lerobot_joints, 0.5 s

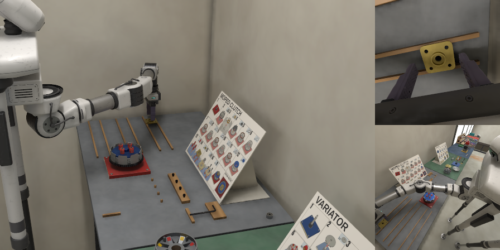R joints -19 92 -94 51 -86 89 -109, 720 478 43, 0 -1 -100, 0 100 -1, 70. Torso joints 644. Base. Camera 251 -1554 903, 28 87 -40, 95 -30 3
{"j1.pos": -19.4, "j2.pos": 92.1, "j3.pos": -94.0, "j4.pos": 51.3, "j5.pos": -85.9, "j6.pos": 89.1, "j7.pos": -109.3, "grip.pos": 64, "t1.pos": 644.1, "forward.pos": 0.0, "left.pos": 0.0, "turn_left.pos": 0.0}

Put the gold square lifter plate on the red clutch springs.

{"j1.pos": -19.8, "j2.pos": 91.5, "j3.pos": -94.3, "j4.pos": 50.9, "j5.pos": -86.4, "j6.pos": 88.2, "j7.pos": -108.8, "grip.pos": 64, "t1.pos": 644.1, "forward.pos": 0.0, "left.pos": -0.1, "turn_left.pos": 0.0}
